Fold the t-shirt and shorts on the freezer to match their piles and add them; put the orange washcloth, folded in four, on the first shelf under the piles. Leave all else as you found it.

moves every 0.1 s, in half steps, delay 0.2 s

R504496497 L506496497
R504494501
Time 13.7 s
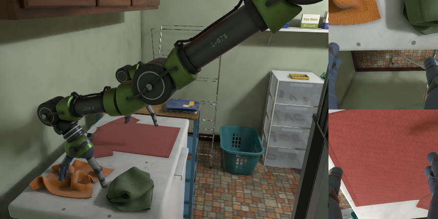C521 R474631552500600500405500530126t500425646i512574647m488574647e532545525 L436631436500600500595500470126t500575645i512426647m488426647e496544415

R505492507
R506492509
R505494507 L504498499
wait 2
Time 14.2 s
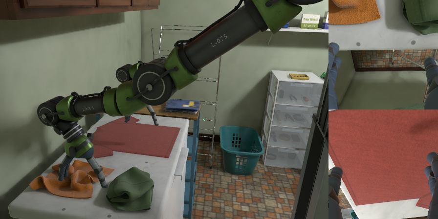C521 R474630553500600500405500530126t500425646i512574647m488574647e532544526 L436631436500600500595500470126t500575645i512426647m488426647e496544415

hold
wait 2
R507500505502494500500
R510502515506486499500
R515508528512478498500
R518510538516470499500
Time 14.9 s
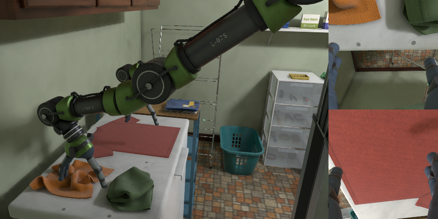C521 R474631554501600501404500527126t500425646i512574647m488574647e532544526 L436631436500600500595500470126t500575645i512426647m488426647e496543415

R520514545516466499500
R520514547518464499500
R520514547518466499500
R522514547518466499500
R528506550516466499500
